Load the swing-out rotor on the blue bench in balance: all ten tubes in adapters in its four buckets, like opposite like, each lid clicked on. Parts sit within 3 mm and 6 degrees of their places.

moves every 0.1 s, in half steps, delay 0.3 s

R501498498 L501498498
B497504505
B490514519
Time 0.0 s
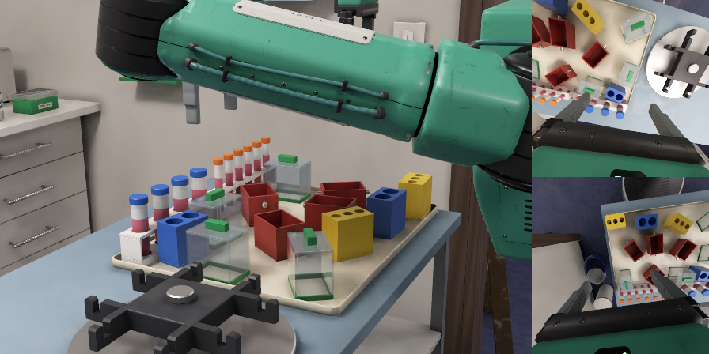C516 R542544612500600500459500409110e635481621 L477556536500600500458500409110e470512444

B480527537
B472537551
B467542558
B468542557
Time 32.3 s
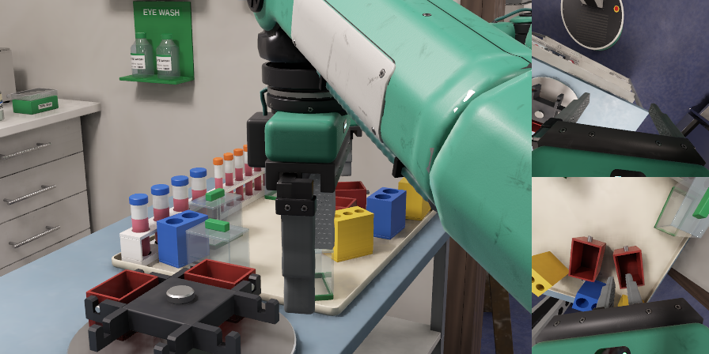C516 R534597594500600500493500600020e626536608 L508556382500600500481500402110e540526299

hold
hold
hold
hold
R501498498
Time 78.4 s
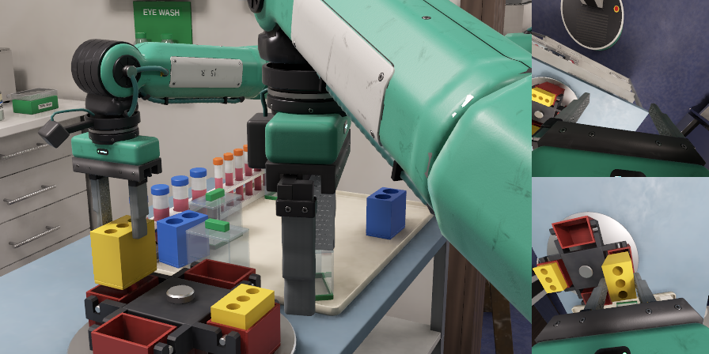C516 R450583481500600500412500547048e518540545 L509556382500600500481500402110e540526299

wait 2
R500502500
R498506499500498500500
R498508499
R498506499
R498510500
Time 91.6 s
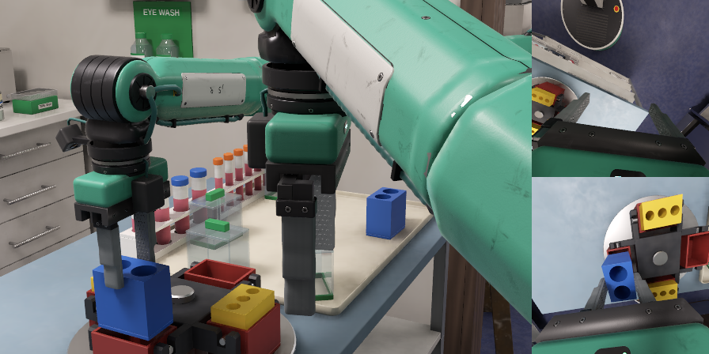C516 R459585448500600500547500589048e512541523 L509556382500600500481500402110e540526299

hold
hold
hold
R503518503
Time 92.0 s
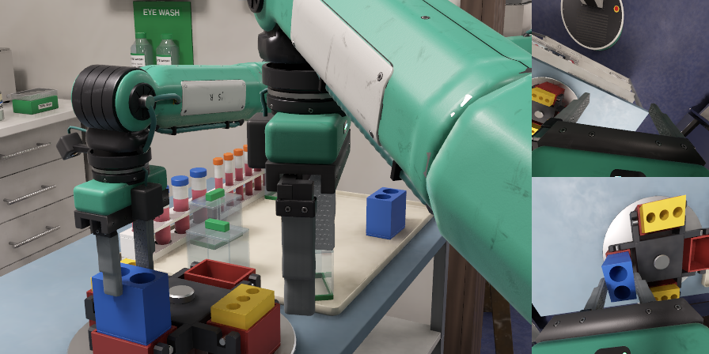C516 R458587449499600499546501589048e513543524 L508556382500600500481500402110e540526299

R503540503
R503552505
R501548504
R503536503
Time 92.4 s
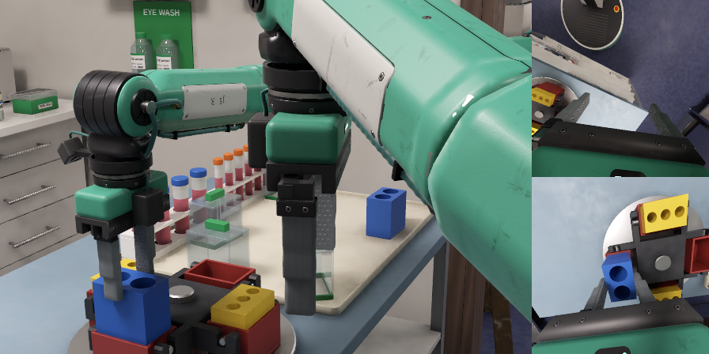C516 R458593449499600499546501589048e513545525 L509556382500600500481500402110e540526299

R502522501
R502508501
hold
hold
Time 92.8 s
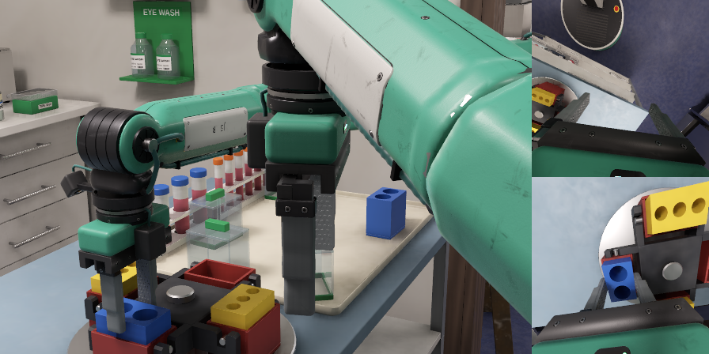C516 R458600449499600499546501589048e513549525 L509556382500600500481500402110e540526299

R502498501
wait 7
R502498501500500500511
hold
hold
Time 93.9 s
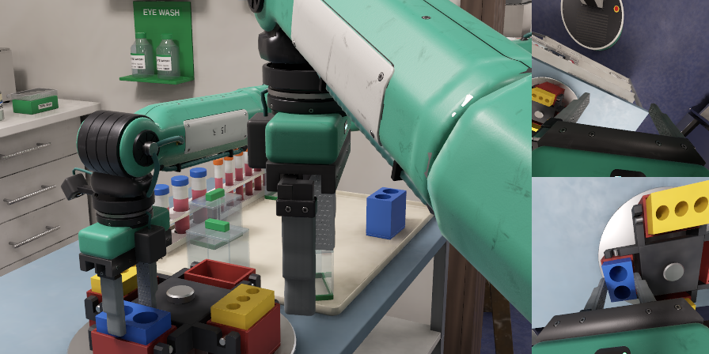C516 R458600449499600499546501589048e513549525 L509556382500600500481500402110e540526299

hold
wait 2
R509474512
R519452528498500500503
R536450555
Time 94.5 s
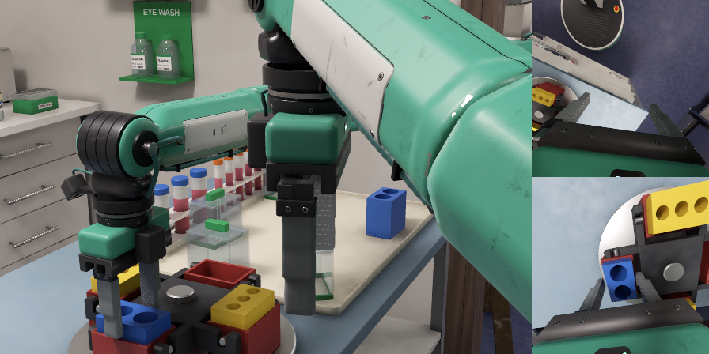C516 R458600449499600499546501589059e513549525 L509556382500600500481500402110e540526299

R552466578500500500505
R559482591
R562492594500500500504
R564498594500502498500
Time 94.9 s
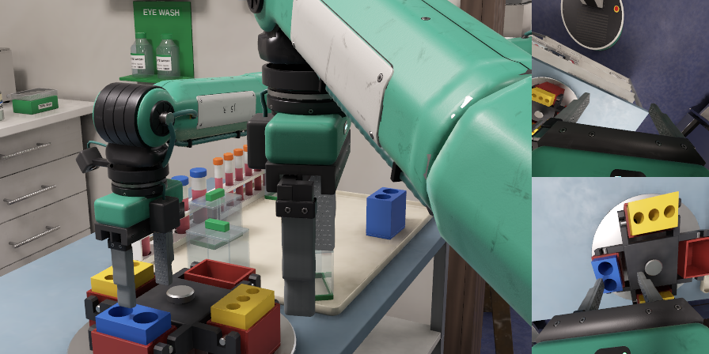C516 R465591459499600499546502589066e516546538 L509556382500600500481500402110e540526299

R566498593500502498505
R566498593
R566500595501500498504
R566500595
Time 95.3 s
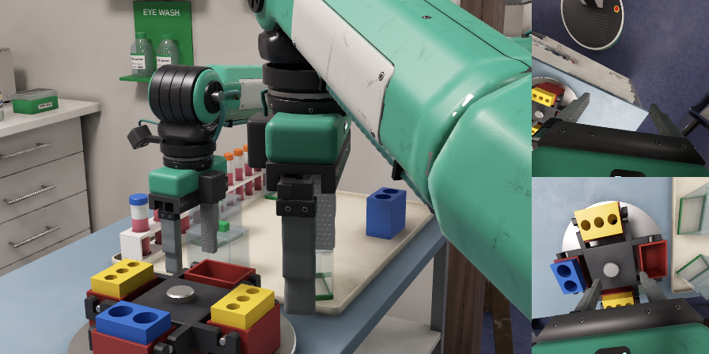C516 R478591478499600498547502588075e525547558 L509556382500600500481500402110e540526299

R566500593501502498504
R568498593
R568498593500502500503
R568498593
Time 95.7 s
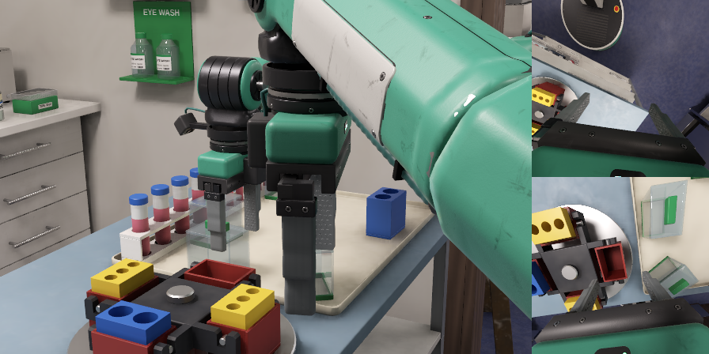C516 R491591497499600499548501588083e538548577 L509556382500600500481500402110e540526299

R567500591
R569500590
R571498590501500498500
R571498590
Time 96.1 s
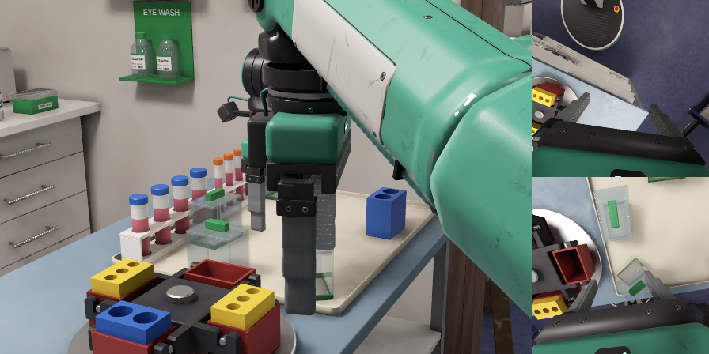C516 R505590516499600499548502588086e557548593 L509556382500600500481500402110e540526299

R571498588
R571498588500502500500
R573498587
R573498587501502498500
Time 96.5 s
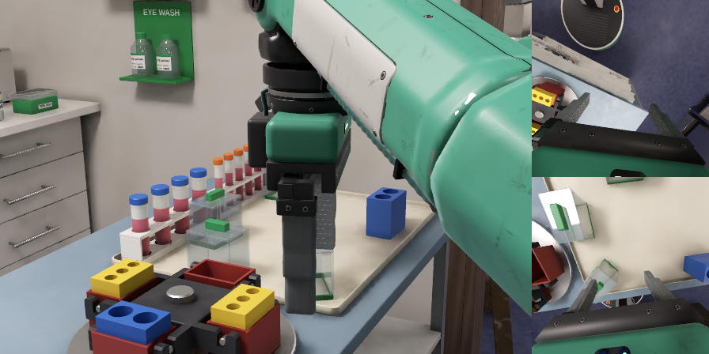C516 R519590535499600499548501588086e581545604 L509556382500600500481500402110e540526299

R572498585
R572498584
R574498585
R576502585
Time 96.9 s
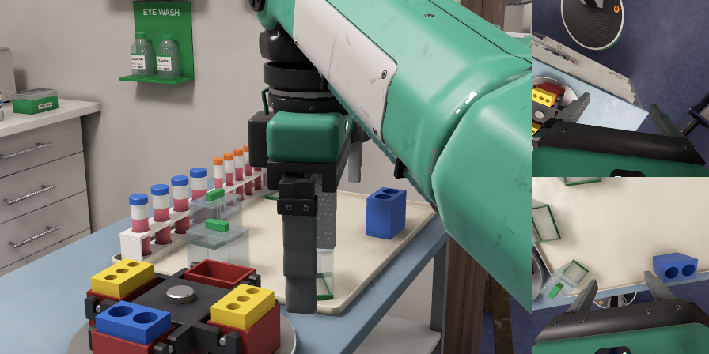C516 R534590553500600500549500587086e607541609 L509556382500600500481500402110e540526299

R571506580
R551518558500502500500
R531530534e541494490
R514526515
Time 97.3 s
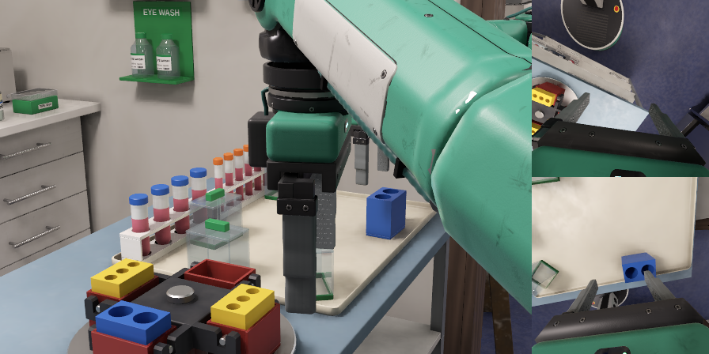C516 R548591570500600500550500587086e634533607 L509556382500600500481500402110e540526299

R506512507
hold
hold
hold
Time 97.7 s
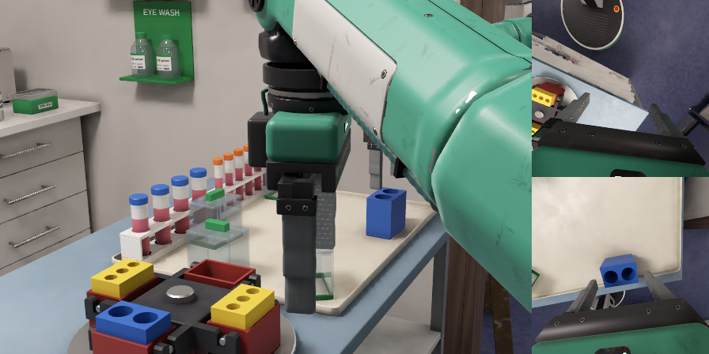C516 R552596575500600499550501586086e640532605 L508556382500600500481500402110e540526299

hold
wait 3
R501498496
hold
hold
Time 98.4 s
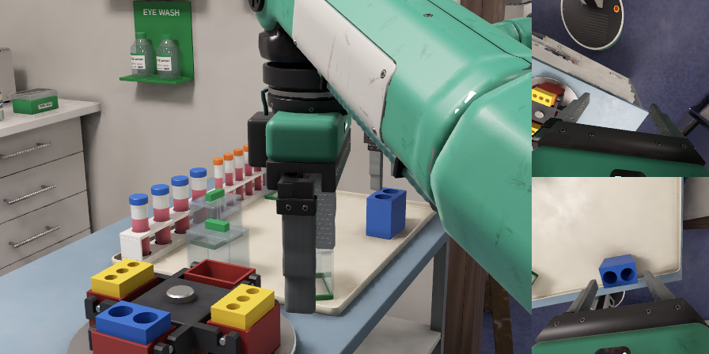C516 R552596575500600500550501586086e640532605 L509556382500600500481500402110e540526299

hold
R501508496
R502518493
R502524493
R503524495
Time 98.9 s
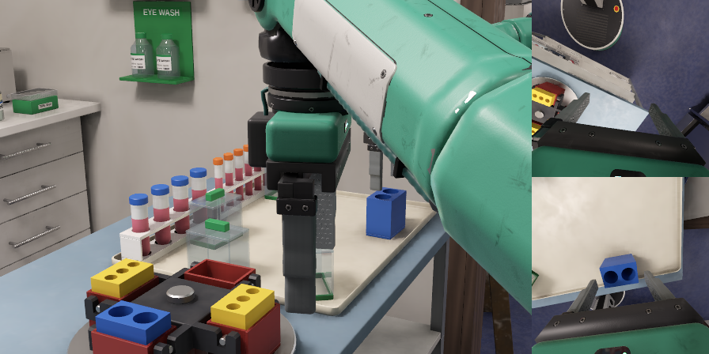C516 R552596575500600500550501586086e639532605 L509556382500600500481500402110e540526299

R501524498502498500500
R502522500
R502514500500500500500
hold
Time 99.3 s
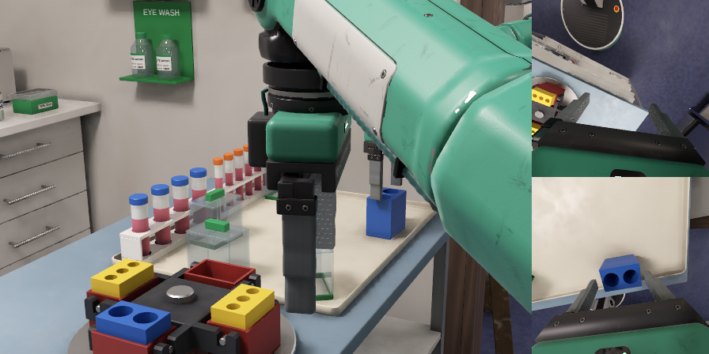C516 R552601574500600500550500586086e638533605 L509556382500600500481500402110e540526299

hold
R502498500500500500460
R502498500500500500460
R502498500500500500460
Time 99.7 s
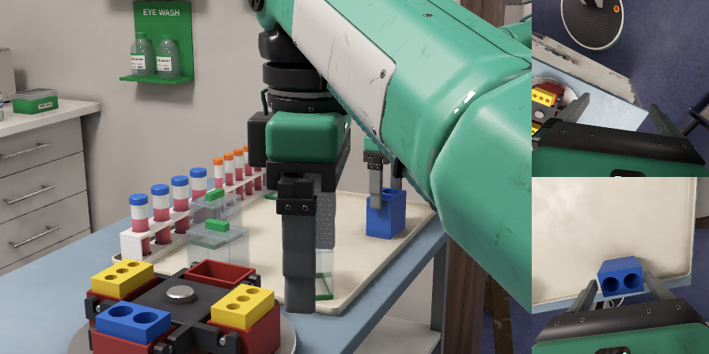C516 R552604574500600500550500587086e638533606 L509556382500600500481500402110e540526299

R502498500500500500490
R502498500500500500490
R502498500500500500490
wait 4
R501466498
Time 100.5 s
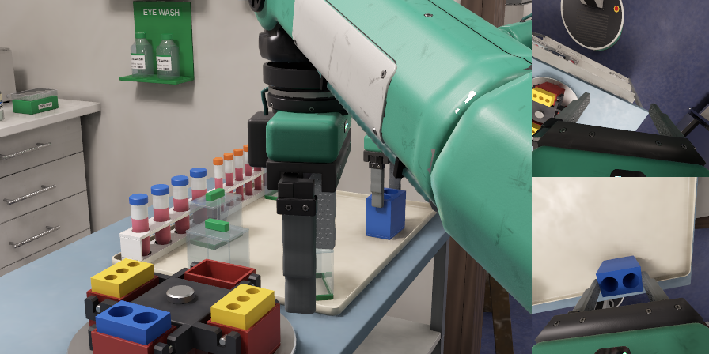C516 R552604574500600500550500587074e638533606 L509556382500600500481500402110e540526299

R500430498
R497402495500498502500
R493390487500494500500
R478394468500484500500
R460410452500474500500
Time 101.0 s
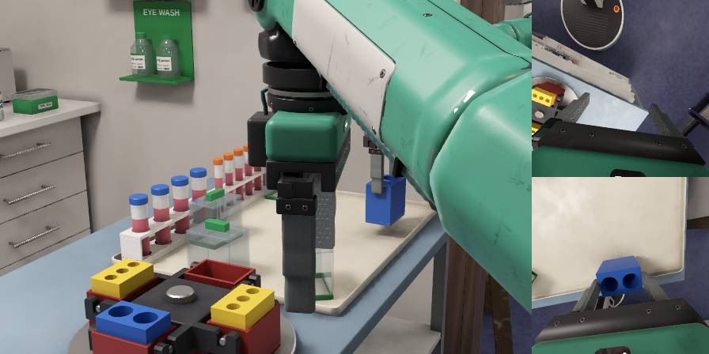C516 R552592573500600500549500587074e639532605 L509556382500600500481500402110e540526299

R446436437500466500500
R442458430500462498500
R441478428500460500500
R443488427498460500500e385508501
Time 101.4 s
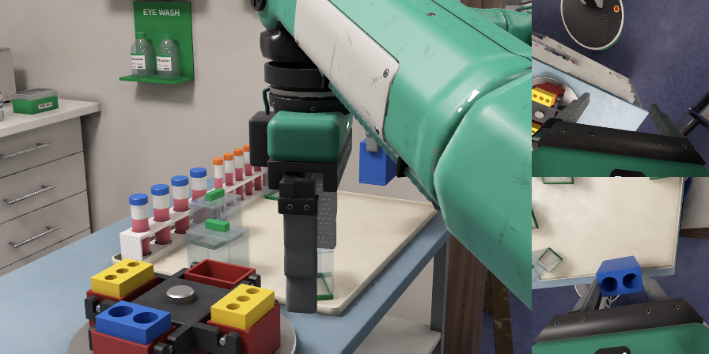C516 R545574565500600500534500594074e625535608 L509556382500600500481500402110e540526299

R443494427498460500500
R444498429500462500500
R442504430500462500500
R442504430499460502500
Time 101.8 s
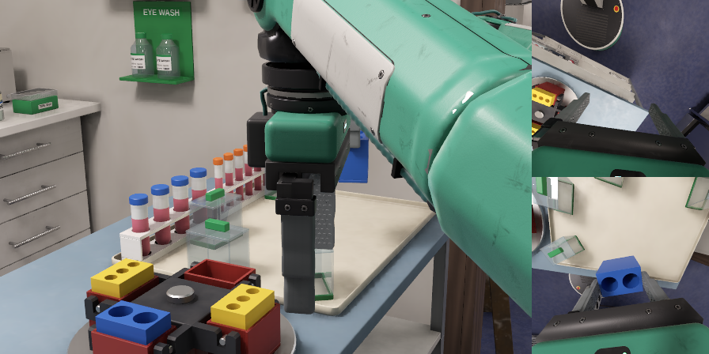C516 R532571550500600500506500600074e600538609 L509556382500600500481500402110e540526299

R442504430499460502500
R444504429500462500500
R444504429500462500500e404500459
R444502429500460500500e412480458
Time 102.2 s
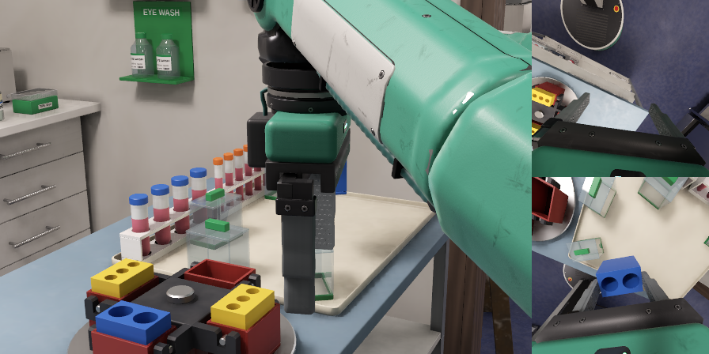C516 R520572536500600500477500597074e578540603 L509556382500600500481500402110e540526299

R444502429499460502500e419478456
R444502429499462502500
R444504429498462500500
R442504432500460500500
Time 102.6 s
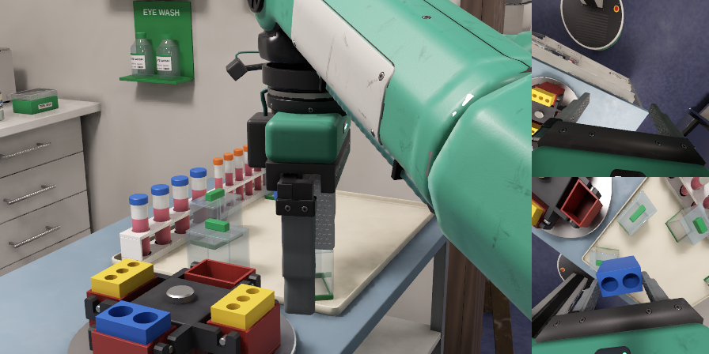C516 R507573521501600500451500587074e559538595 L508556382500600500481500402110e540527299

R442502432500460500500e433476442 Le498500500
R444504431499462502500e436472439
R444512431499462502500e440490438
R449526434498464500500e444510437
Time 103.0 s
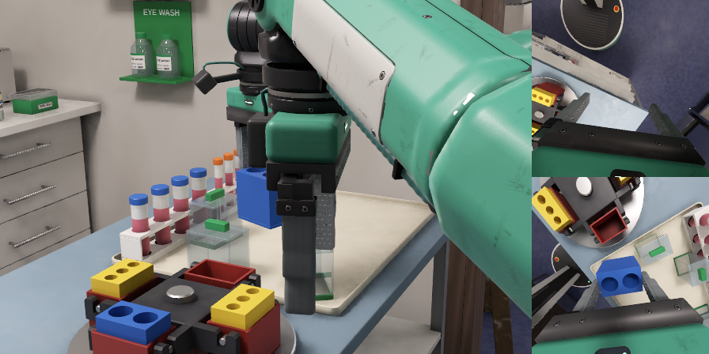C516 R495574506501600500428500569074e543537583 L508556382500600500481500402110e540526299

R462538454500472500500
R479544474500484502500
R494532491499494502500
R500512500498498500500
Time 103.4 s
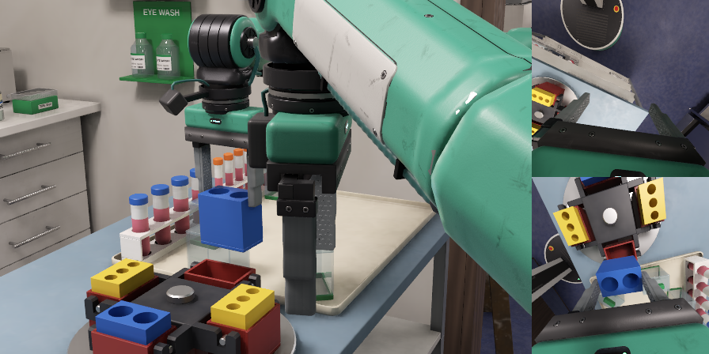C516 R484579493501600500413500550074e532536571 L508556382500600500481500402110e541526299

R502500501
hold
hold
R502498501
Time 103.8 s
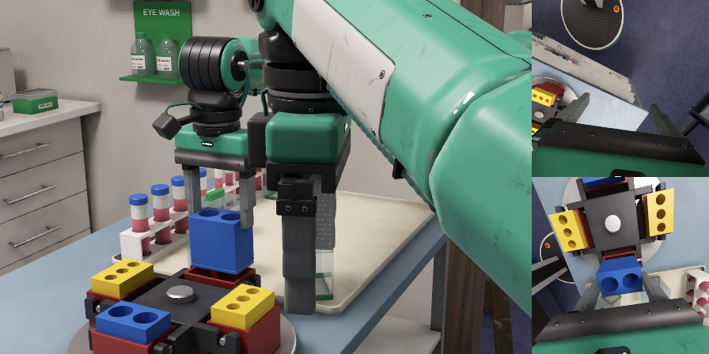C516 R483584492500600500412500547074e532539570 L509556382500600500481500402110e541526299

hold
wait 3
R503498505
hold
hold
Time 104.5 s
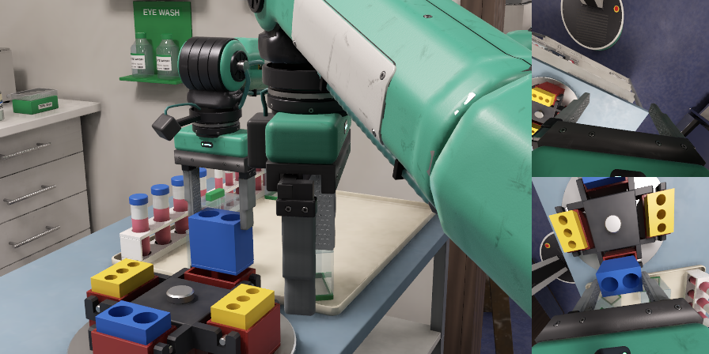C516 R483584491500600500412500547074e532539570 L509556382500600500481500402110e541526299

hold
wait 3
R500502500500500502500
R498508499
R498514499
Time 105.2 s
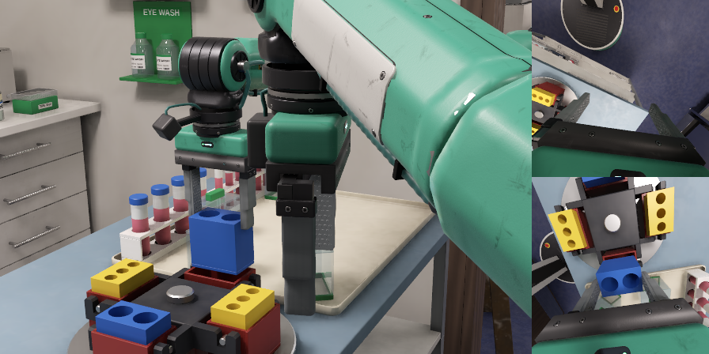C516 R483584492500600500412500547074e532539570 L509556382500600500481500402110e541526299

R500514500
R502508501
R504502501
hold
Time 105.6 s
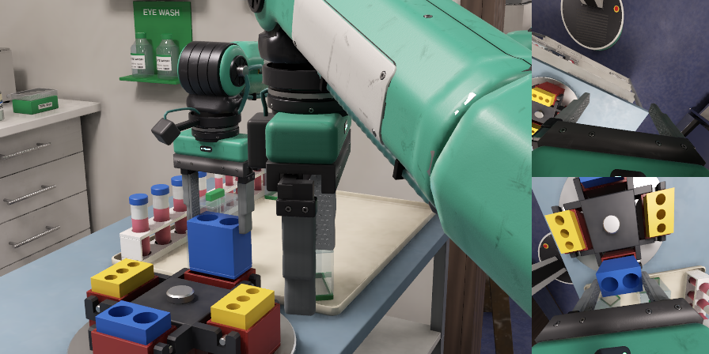C516 R482586492500600500412499547074e532540569 L509556382500600500481500402110e541526299

hold
R502518501
R502540501
R502552501
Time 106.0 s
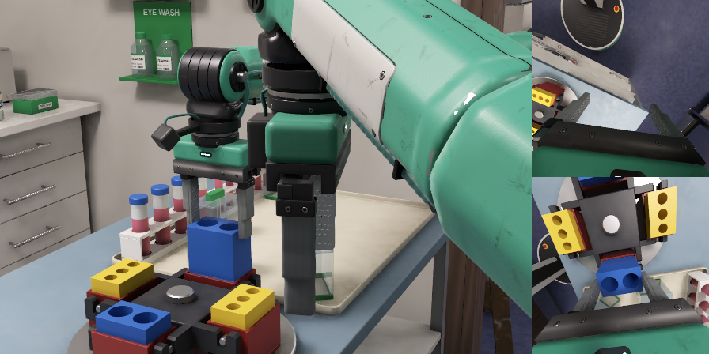C516 R482587492499600500412499547074e532541569 L509556382500600500481500402110e541526299

R502548501
R502538501
R502522501
R502508500
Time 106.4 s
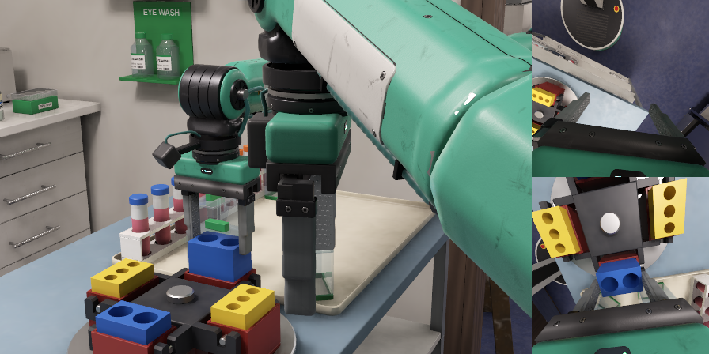C516 R482596491500600500412500547074e532545569 L509556382500600500481500402110e541526299

hold
R502504501498498500500
hold
hold
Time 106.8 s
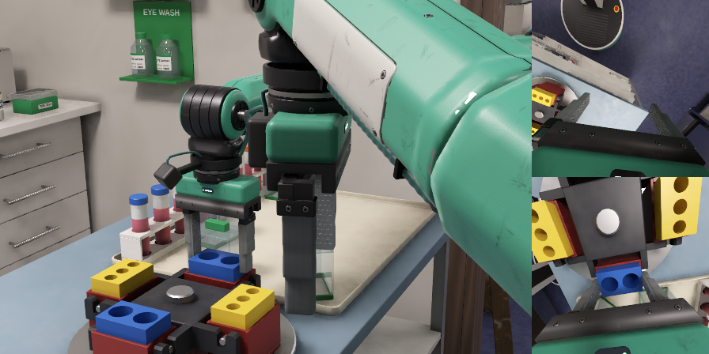C516 R482600491499600501412499547074e532547569 L509556382500600500481500402110e541526299

R502498501500500500500
hold
hold
hold
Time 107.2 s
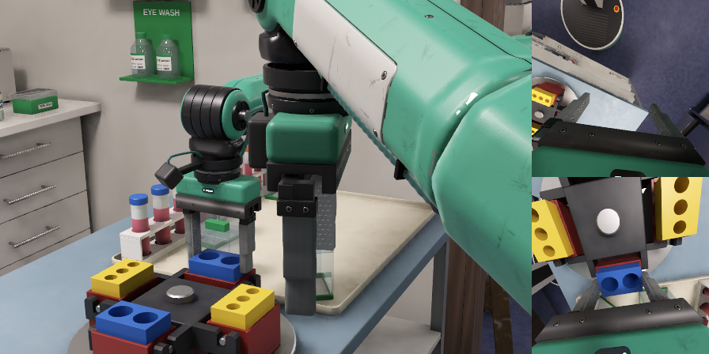C516 R482600491499600500411499546074e532547569 L509556382500600500481500402110e541526299

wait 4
R502498501500500500511
hold
hold
hold
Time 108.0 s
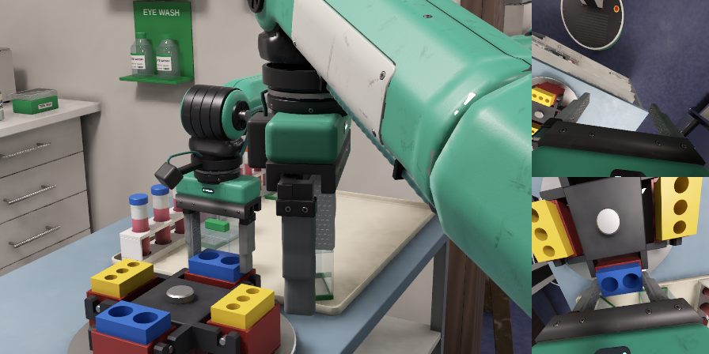C516 R482600491499600500411499546077e532547569 L509556382500600500481500402110e541526299

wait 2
R501472506
R502448516498500500493
R498446552
R496464587500500498489
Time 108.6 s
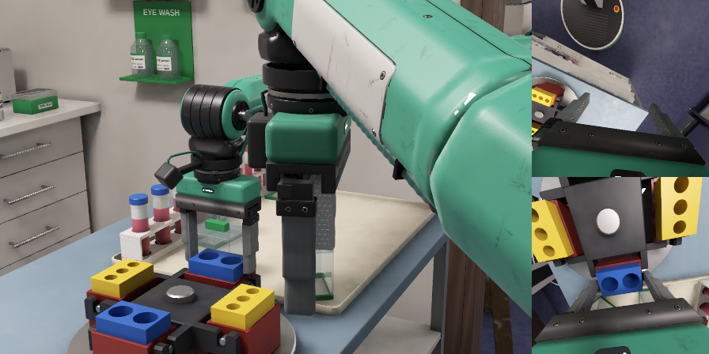C516 R482599492499600500411499546085e532546570 L509556382500600500481500402110e541526299

R493478609
R494486611500500500488
R494490611
R494490611500500500488
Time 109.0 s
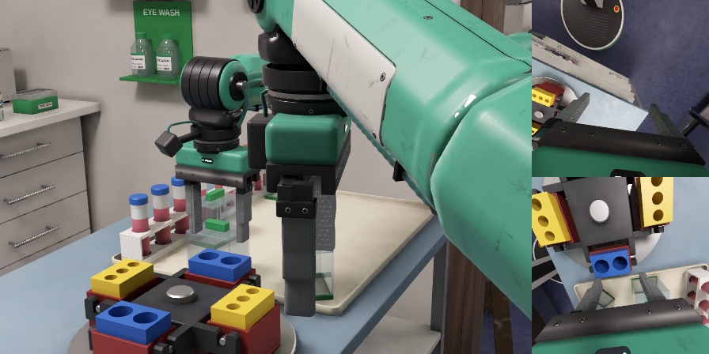C516 R481590504499600500411500546066e539542579 L509556382500600500481500402110e540526299

R492490611
R492490611502500500491
R494490611502500500500
R494490611
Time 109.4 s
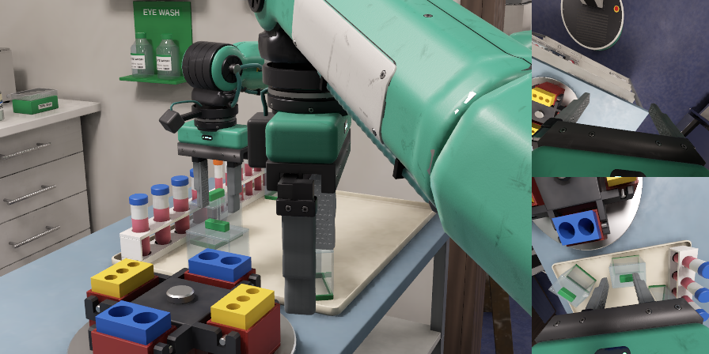C516 R479588527499600499411500546042e551541588 L509556382500600500481500402110e541526299

R493490609500500500500
R493488609e531490519
R493488609e524490515
R493490609e519488512
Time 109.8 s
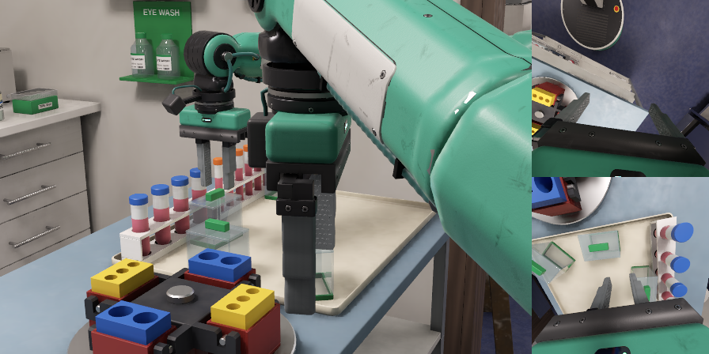C516 R477586550500600500411500546033e559540594 L509556382500600500481500402110e541526299

R495492608
R493490609500500500500
R493488609
R494490602
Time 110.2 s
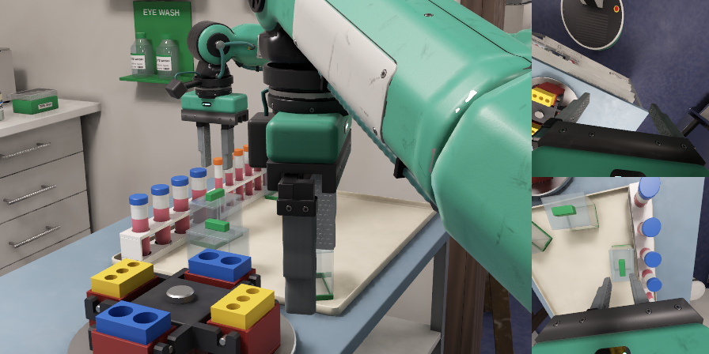C516 R475585573500600500411500546033e565538598 L509556382500600500481500402110e541526299

R496500579
R498510550
R500510525
R500504510
